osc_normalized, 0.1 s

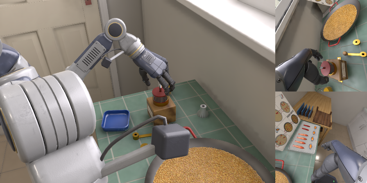R 459 -256 279, 25 18 -95, -2 -98 -19, 96, tips 15 -12 123, 21 106 124, 4 106 125, -13 107 122, -28 104 102. L 528 340 148, 20 23 -95, -76 65 0, 68, tips 15 -5 124, 23 -88 125, 6 -88 126, -10 -40 66, -21 -39 60. Base. Camera 481 -351 633, -3 81 -58, 100 -3 -8

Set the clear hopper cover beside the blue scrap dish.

[0.000, 0.000, 0.000, 0.000, 0.000, 0.000, -1.00, 0.000, 0.000, 0.000, 0.000, 0.000, 0.000, 0.000, 0.000, 0.000, 0.000, 0.000, 0.000, 0.000, 0.000, 0.000, 0.012, 0.009, -0.061, 0.002, 0.001, -0.027, -0.39, 0.000, -0.013, 0.000, 0.000, 0.000, 0.000, 0.000, 0.000, 0.000, 0.000, 0.000, 0.000, 0.000, 0.000, 0.000, 0.000, 0.000, 0.000]
